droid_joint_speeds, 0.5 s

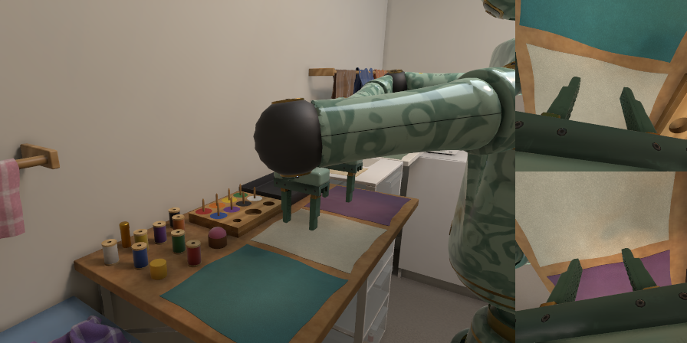R joints 101 13 -104 99 -116 91 -30, 428 -5 935, 0 0 -100, 100 -1 0, 56. L joints 90 49 -91 118 -131 104 125, 423 201 937, 1 0 -100, 100 -2 1, 56. Torso joints 321. Base. Camera 83 809 1238, 58 -77 -26, -80 -60 -1

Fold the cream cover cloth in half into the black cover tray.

[-0.19, -0.04, -0.11, -0.09, -0.12, -0.15, 0.06, 0.49, -0.22, -0.07, -0.06, -0.09, -0.15, -0.18, 0.10, 0.49, 0.000, 0.000, 0.000, 0.000]
